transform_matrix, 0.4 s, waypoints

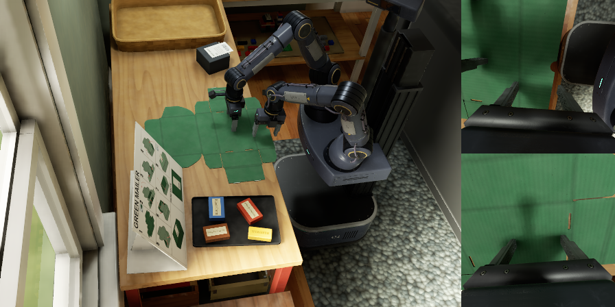R 502 -52 755, 0 0 -100, 0 -100 0, 92. L 383 44 760, 10 0 -99, -99 0 -10, 80. Base. Camera 858 1285 2152, -17 -63 -76, -98 19 6
right matrix: 1.000 -0.002 0.005 0.502 -0.002 -1.000 0.001 -0.052 0.005 -0.001 -1.000 0.755; gripper: 0.092
left matrix: -0.004 -0.995 0.104 0.383 -1.000 0.004 0.001 0.044 -0.002 -0.104 -0.995 0.760; gripper: 0.080
base: 0.000 0.000 0.000

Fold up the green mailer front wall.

right matrix: 1.000 -0.002 0.002 0.502 -0.002 -1.000 -0.017 -0.054 0.002 0.017 -1.000 0.745
left matrix: -0.002 -0.995 0.103 0.386 -1.000 0.002 0.001 0.044 -0.001 -0.103 -0.995 0.756
